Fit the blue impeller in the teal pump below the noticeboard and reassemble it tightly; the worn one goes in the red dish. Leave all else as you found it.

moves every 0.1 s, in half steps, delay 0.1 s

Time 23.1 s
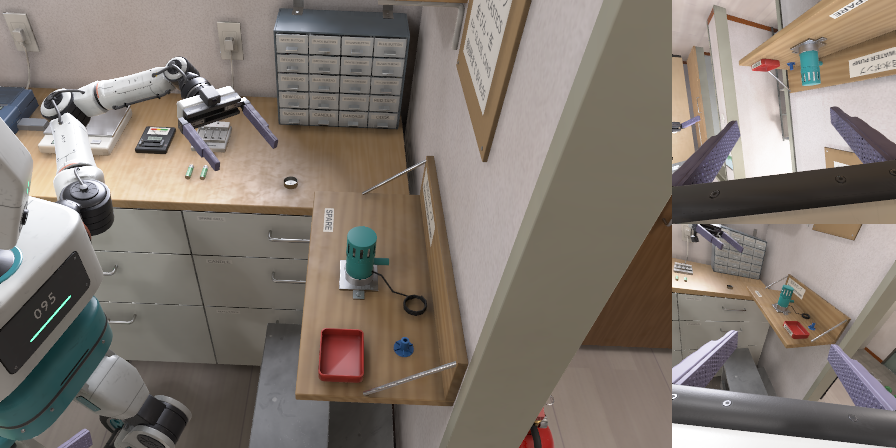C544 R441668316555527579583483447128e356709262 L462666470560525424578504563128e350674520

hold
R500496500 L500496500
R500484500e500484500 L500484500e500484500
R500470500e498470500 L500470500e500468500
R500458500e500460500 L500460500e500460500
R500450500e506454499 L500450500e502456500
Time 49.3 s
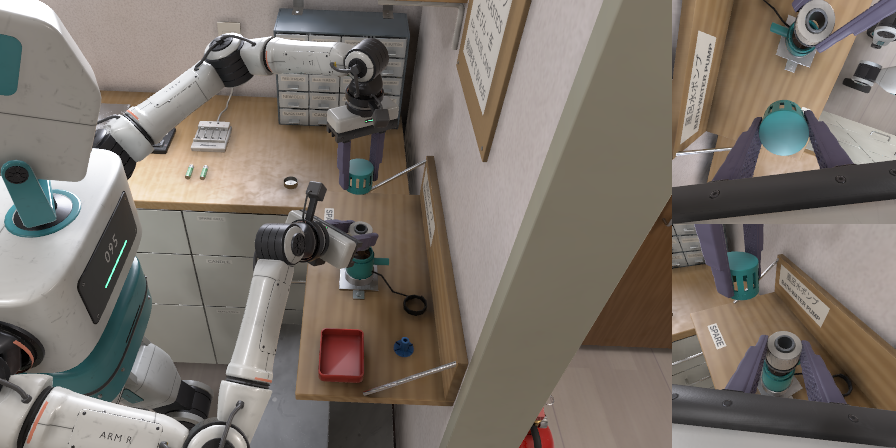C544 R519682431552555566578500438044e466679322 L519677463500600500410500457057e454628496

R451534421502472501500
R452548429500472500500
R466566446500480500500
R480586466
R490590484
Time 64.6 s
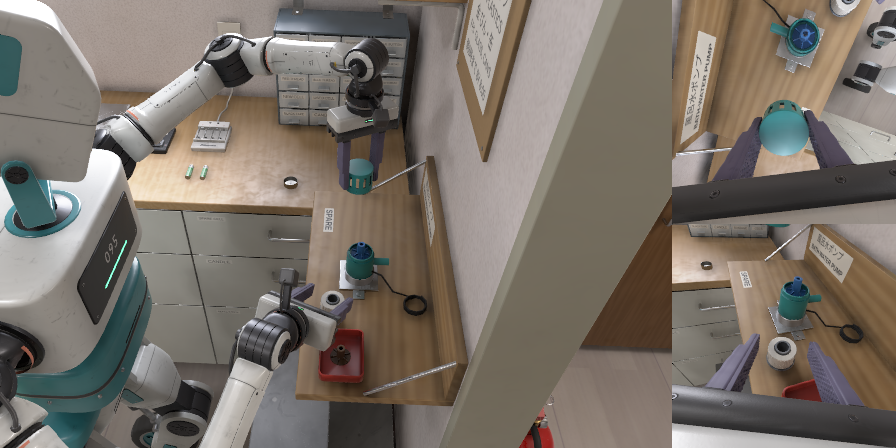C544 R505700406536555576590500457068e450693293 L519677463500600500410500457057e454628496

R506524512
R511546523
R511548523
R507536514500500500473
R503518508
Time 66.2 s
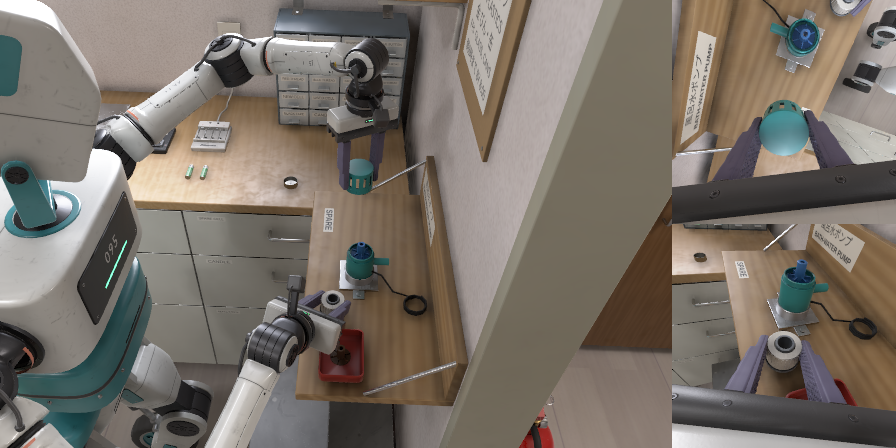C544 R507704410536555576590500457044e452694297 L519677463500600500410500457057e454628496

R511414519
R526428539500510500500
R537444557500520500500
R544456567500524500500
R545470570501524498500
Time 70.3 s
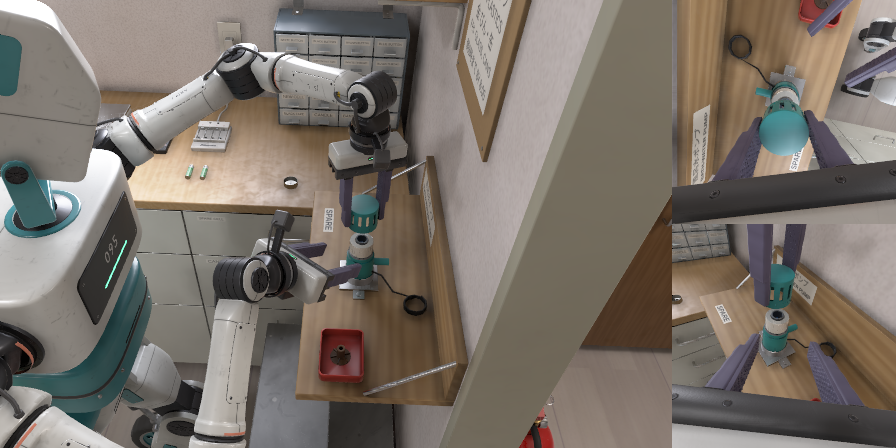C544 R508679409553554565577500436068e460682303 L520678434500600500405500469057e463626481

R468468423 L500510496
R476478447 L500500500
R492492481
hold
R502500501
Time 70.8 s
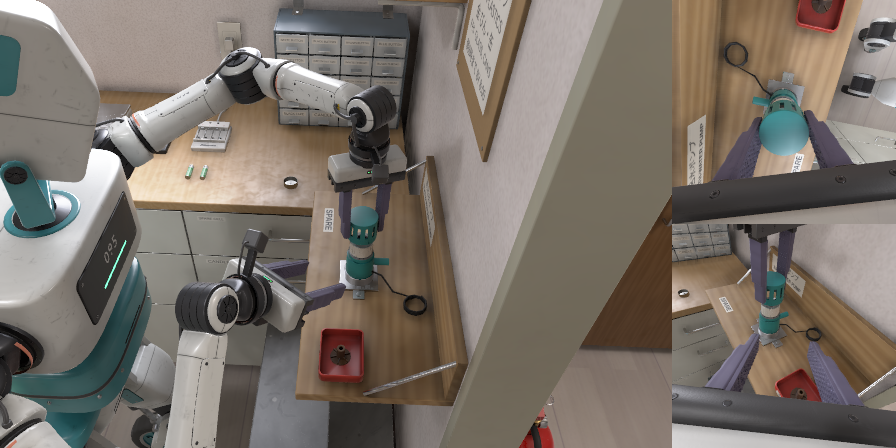C544 R501672393553555565577500436068e455679290 L519682431500600500405500470057e464627480

hold
hold
R500500500
L502500501
hold
hold
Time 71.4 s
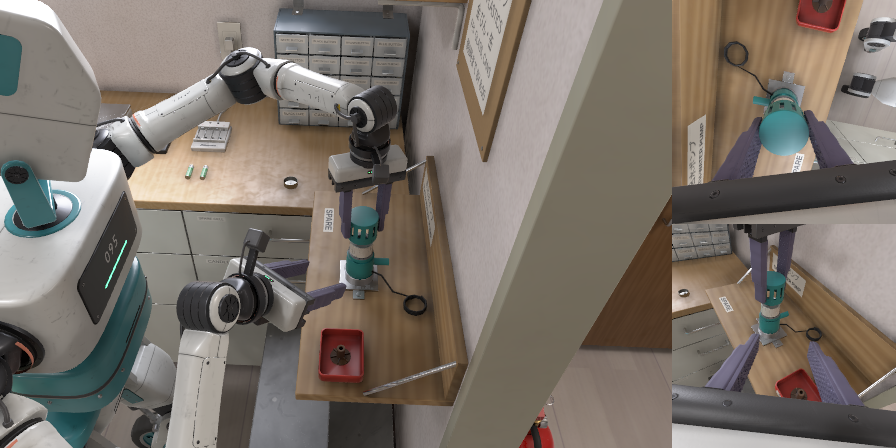C544 R501672394553555565577500437068e455679290 L520682432500600500405500470057e464627480

L500520500500488500500
L500540500500474500500
L500546500500474500500
L500542500498480499500
L500534500498488499500
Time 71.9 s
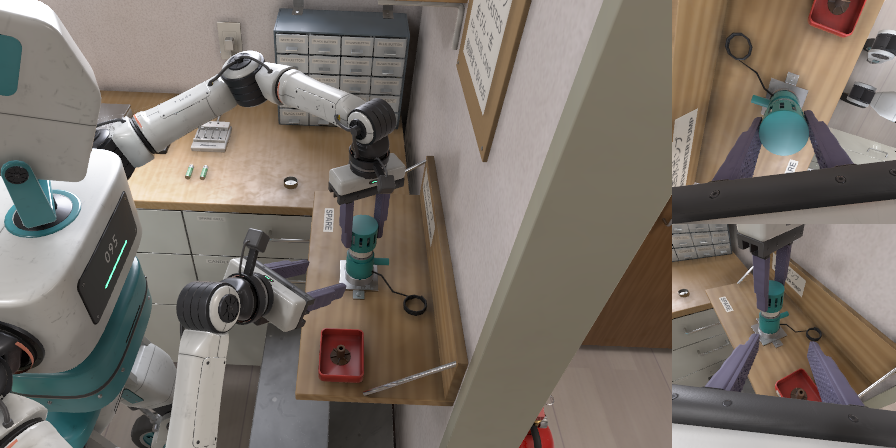C544 R501672394553555565577500437068e455679290 L520688431500600500410500457057e464630481

L500526500
L500514500
hold
hold
L500506500500546500500
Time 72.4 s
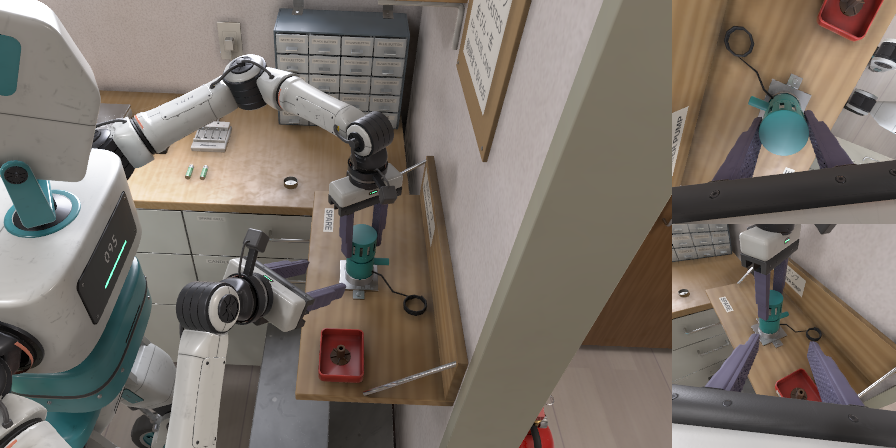C544 R501672393553555565577500437068e455679290 L520694431500600500412500452057e464632483

L500506500500592500500
L500506500500606500500e503506499
L500506500500608500500
L500506500501610498500
L500506500501610498500
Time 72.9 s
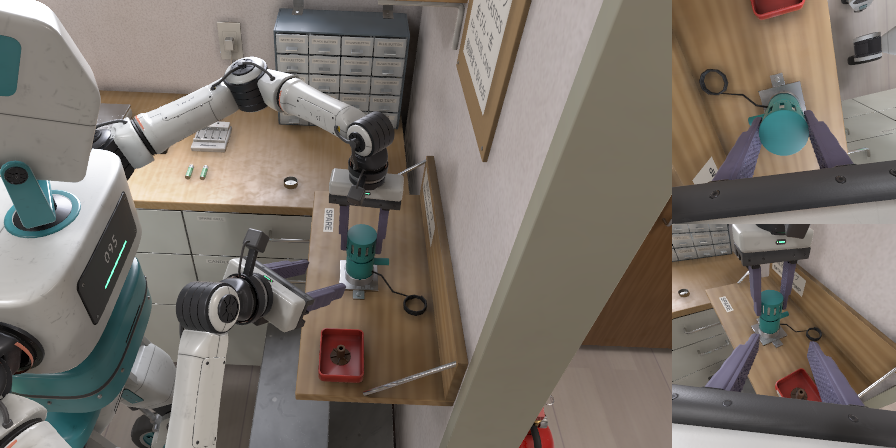C544 R501672393553555565577500437068e455679290 L520694431500600499403500524057e465633483

L500504500501610498500
L500504500501610498500
L500504500501608498500
L500504500501608498500
L500504500499610497500
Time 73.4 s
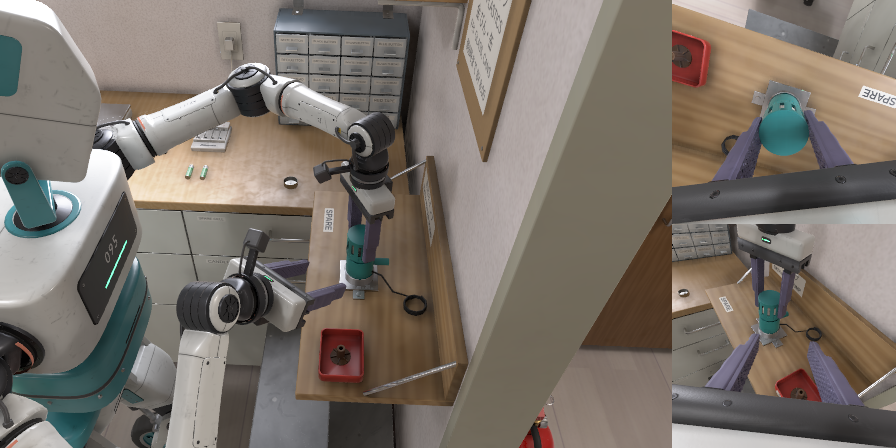C544 R501672393553555565577500437068e455679290 L520694431500600500480500598057e466637482

L500504500499610497500e500504504
L500504500499610497500
L500504500499610497500
L500504500498610499500
L500504500498610499500
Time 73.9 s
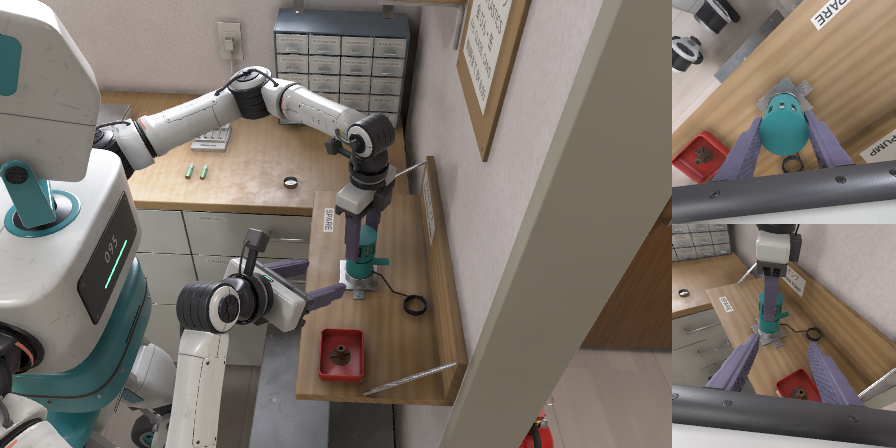C544 R501672393553555565577500437068e455679290 L520694431500600500566500575057e466638483

L500502500498610499500
L500502500498608499500
L500502500498608499500
L500502500498608499500e497502505
L500502500498608499500
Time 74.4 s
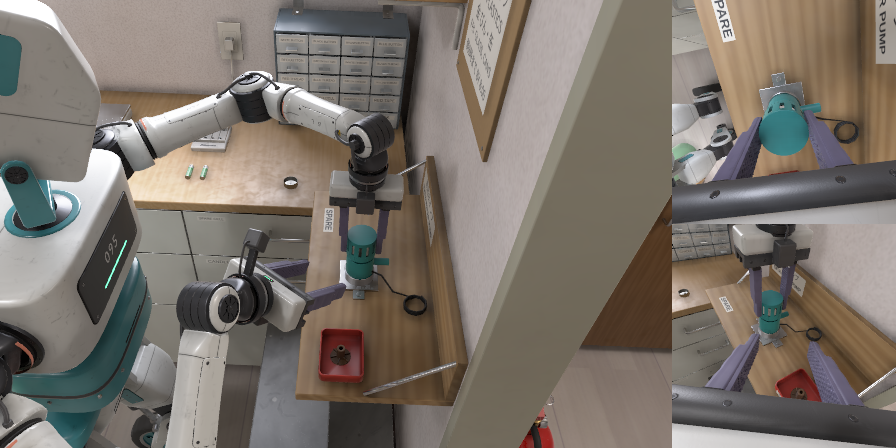C544 R501672393553555565577500437068e455679290 L520694431500600500598500481057e467640483

L500502500498608499500
L500502500498608499500
L500502500498608499500
L500502500498608499500
L500500500500608500500
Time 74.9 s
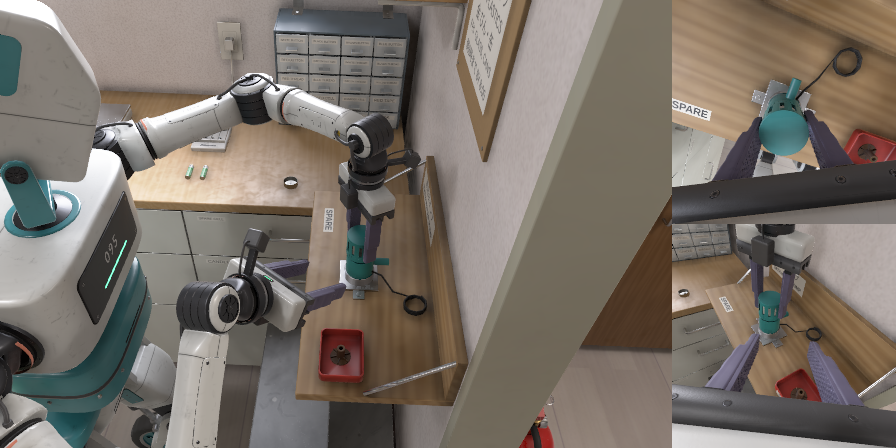C544 R501672393553555565577500437068e455679290 L520694431500600500525500403057e467642483

L500500500500608500500
L500500500500600500500
L500500500500562500500
hold
hold
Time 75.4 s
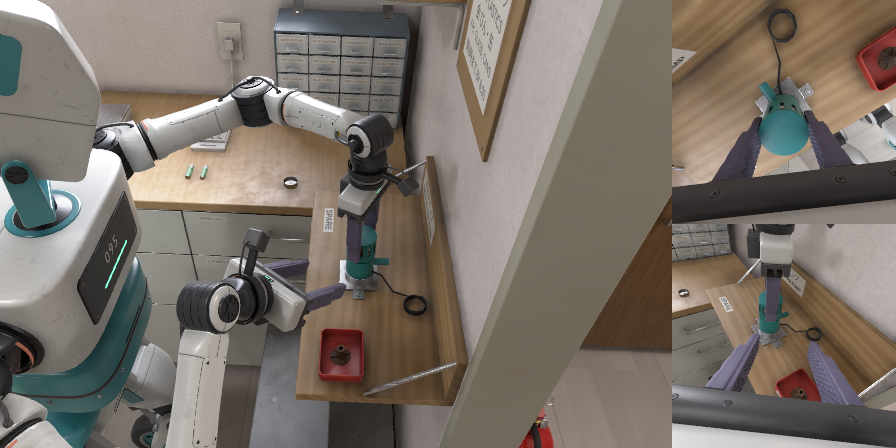C544 R501672394553555565577500437068e455679290 L520694431500600500449500414057e467643483

hold
L500500500500500500512
L500500500500498500500
hold
L500500500500494500500
L500500500500456500500e497490501
L500500500500416500500
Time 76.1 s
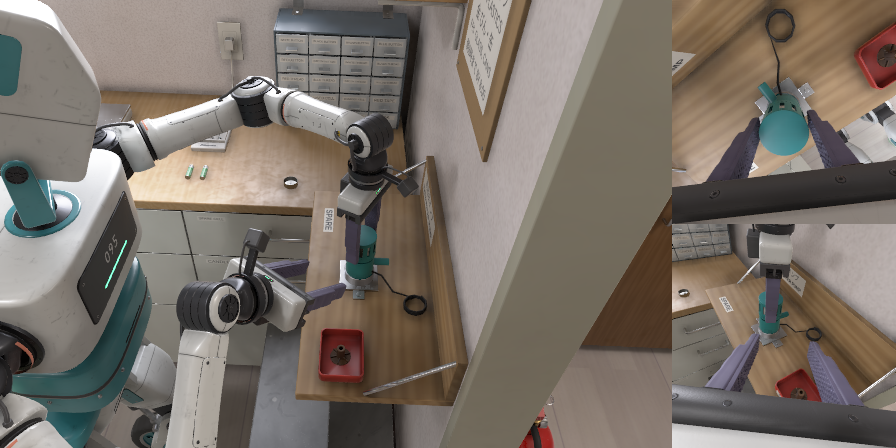C544 R501672394553555565577500437068e455679290 L520694431500600500451500413069e467643483

L500500500500398500500
L500500500499394502500
L500500500497394501500
L500500500500394500500
L500500500500394500500
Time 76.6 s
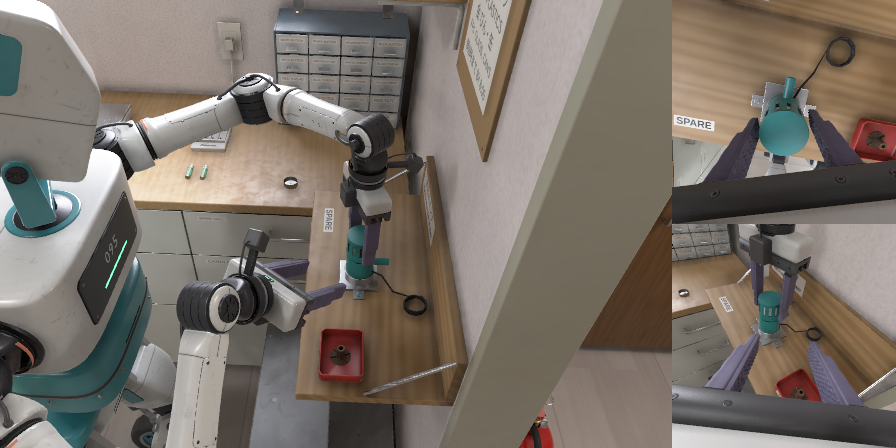C544 R501672393553555565577500437068e455679290 L520694431500600500539500408069e467641483

L501500498500394500500
L500500500500394500500
L500500500500394500500e497488501
L500500500500392500500
L500500500498394499500
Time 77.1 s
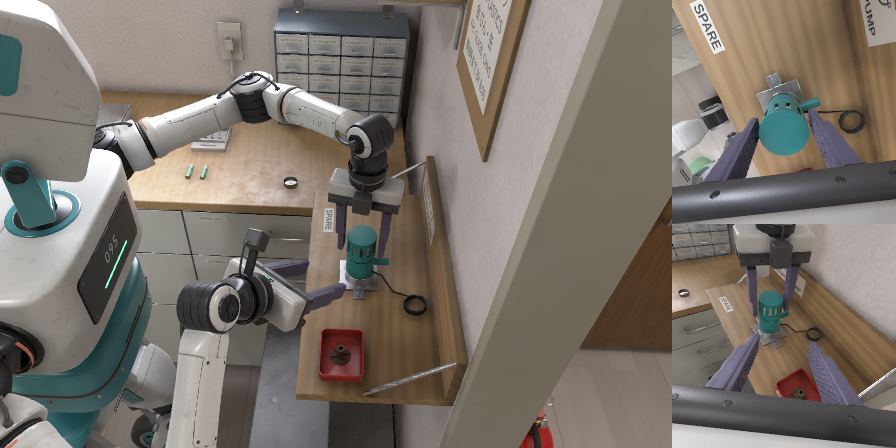C544 R501672394553555565577500437068e455679290 L520694431500600500600500495069e466639483

L500500500498394499500
L500500500500394500500
L500500500500394500500
L500500500500394500500
L500500500500394500500
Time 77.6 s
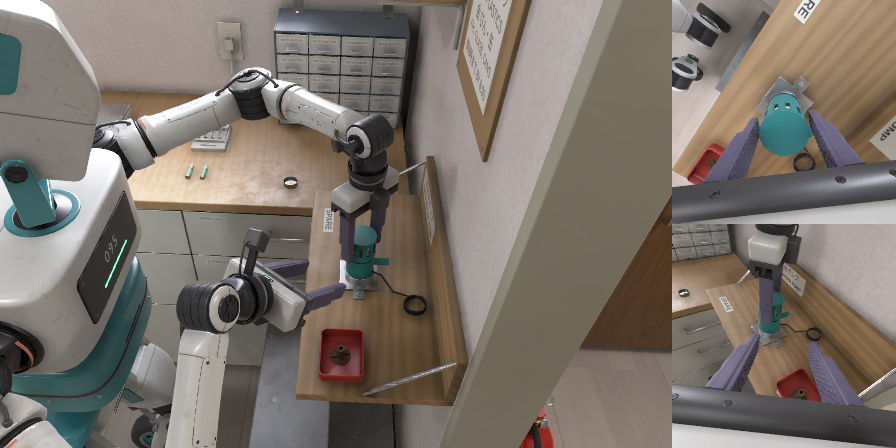C544 R501672393553555565577501437068e455679290 L520694431500600500557500582069e466638483

L500500500500400500460e496488500
L500500500500438500460
L500500500500478500460
hold
L500500500500508500500
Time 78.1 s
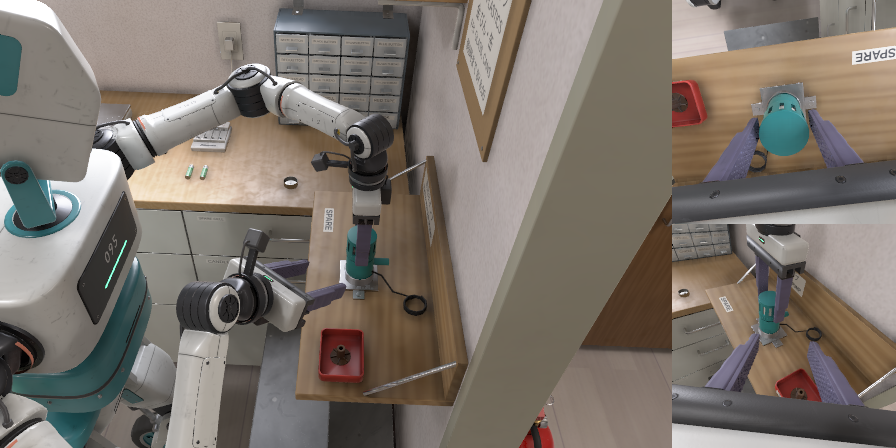C544 R501672393553555565577500437068e455679290 L520694431500600500502500600069e466636483

L500500500500548500490
L500500500500588500490
L500500500500602500490
L500500500500606500500
L500500500500606500500
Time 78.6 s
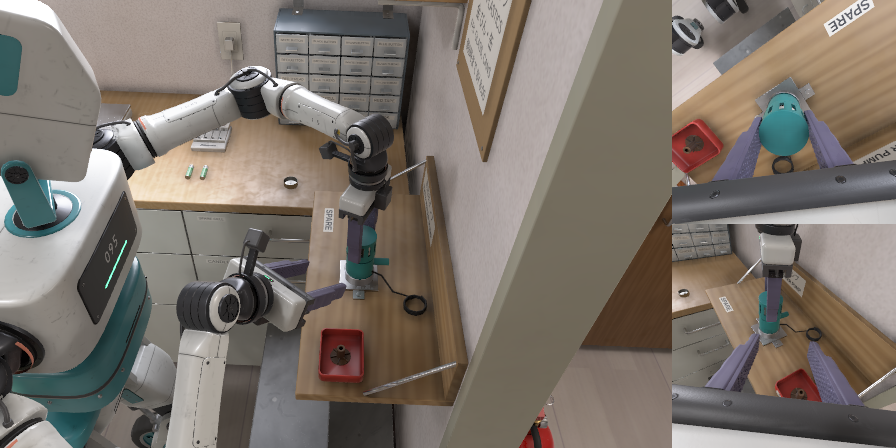C544 R501672394553555565577500437068e455679290 L520695431500600500554500584057e466638483

L500500500500606500500
L500500500500606500500
L500500500500606500500
L500500500500606500500e500500500
L500500500500606500500
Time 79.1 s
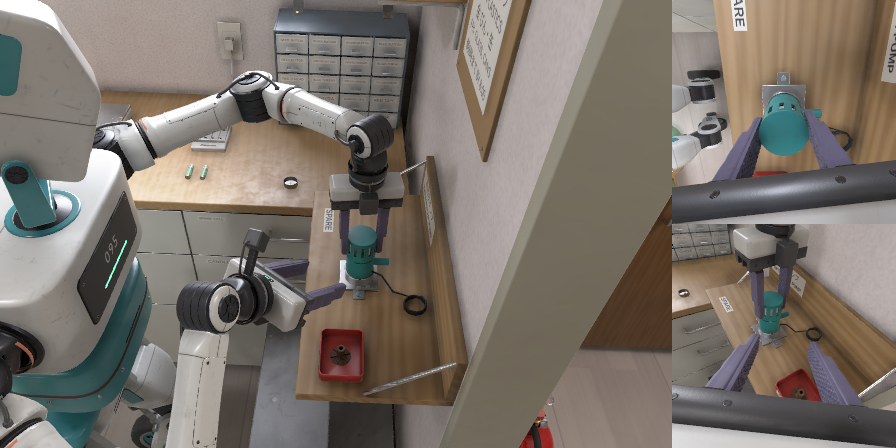C544 R501672394553555565577500437068e455679290 L520695431500600500599500489057e467640483

L500500500500606500500
L500500500500606500500
L500500500501608498500
L500500500501608498500
L500500500501606498500
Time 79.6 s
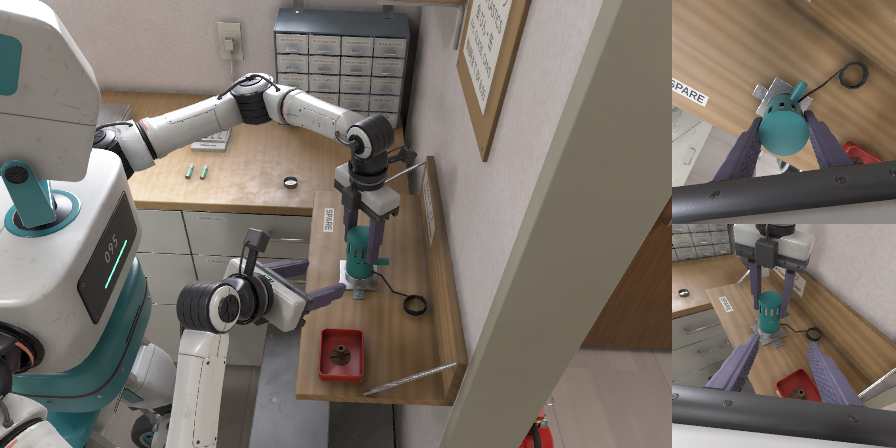C544 R501672394553555565577500437068e455679290 L520695431500600500552500414057e467641483

L500500500501606498500
L500500500500606500500
L500500500498598499512
L500500500499562497500
Le497492501
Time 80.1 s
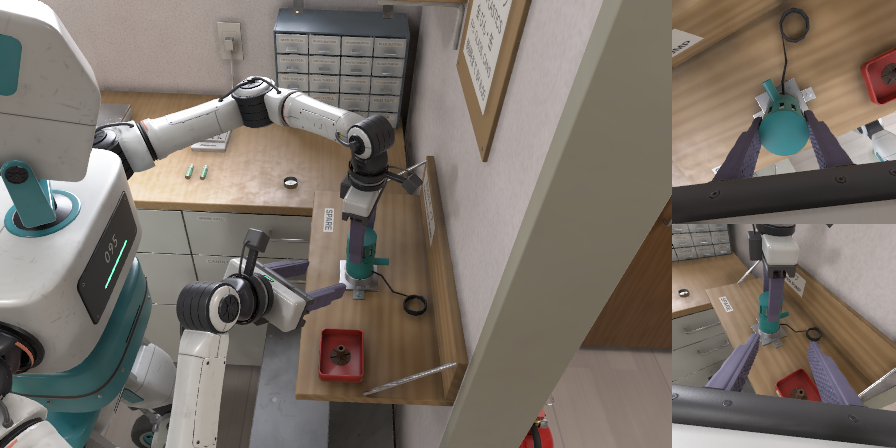C544 R501672393553555565577500437068e455679290 L520695431500600500457500410057e467643483

hold
L500500500500500500500
hold
hold
hold
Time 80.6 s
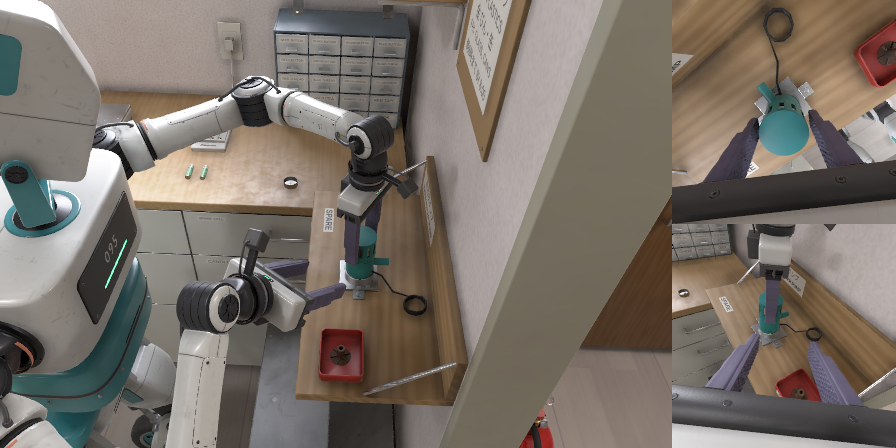C544 R501672394553555565577500437068e455679290 L520695431500600500448500414069e467643483

hold
L500500500500456500500
L500500500500414500500
L500498500500400500500
L500498500500398500500
L500500500500398500500e497490501
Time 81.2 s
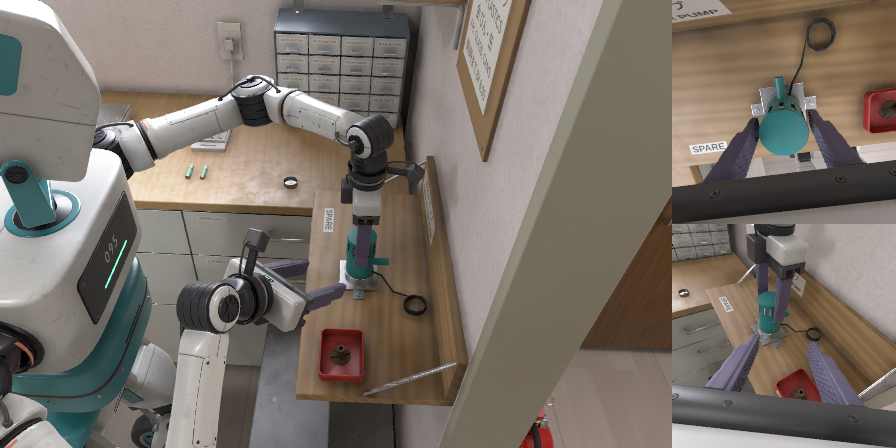C544 R501672394553555565577500437068e455679290 L520695431500600500507500400069e467642483

L500502500500398500500
L500500500500398500500
L500500500498398499500
L500500500498398499500
L500500500500398500500
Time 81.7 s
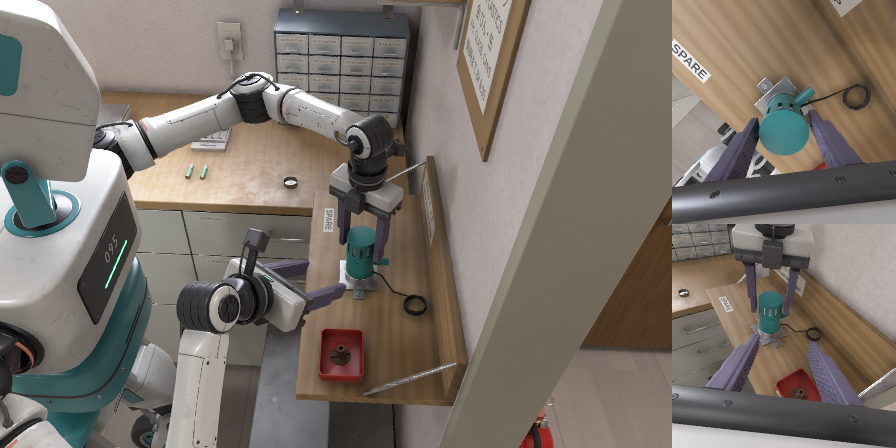C544 R501672393553555565577500437068e455679290 L520695431501600500586499450069e467641483

L500500500499398502500
L500500500499398502500
L500500500500398500500e498488499
L501500498500398500500
L500500500500398500500
